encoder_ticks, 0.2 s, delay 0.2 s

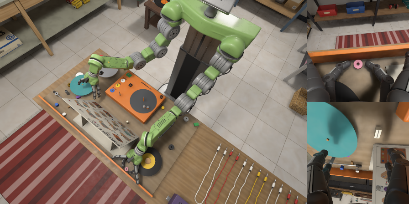R joints 20 19 45 60 137 124 27, 648 -406 101, 40 -14 -91, 3 99 -14, 126, tips 18 -74 147, 18 74 147, -18 74 147, -18 -74 147. L joints -7 50 12 29 161 48 -100, 873 123 41, 77 -1 -64, -8 -99 -8, 126, tips 18 101 130, 18 -105 127, -18 -24 147, -18 26 147. Torso joints 658. Base. Camera 875 207 1114, -39 -20 -90, -61 78 10
2279,2270,2566,2727,3610,3453,2352,126,18,-74,147,18,74,147,-18,74,147,-18,-74,147,1971,2617,2189,2380,3877,2594,914,126,18,101,130,18,-105,127,-18,-24,147,-18,26,147,658,0,0,2048

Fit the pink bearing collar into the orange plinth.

2279,2271,2565,2726,3610,3453,2352,126,18,-74,147,18,74,147,-18,74,147,-18,-74,147,1971,2620,2185,2377,3876,2590,917,126,18,101,130,18,-105,127,-18,-17,147,-18,21,148,658,0,0,2048
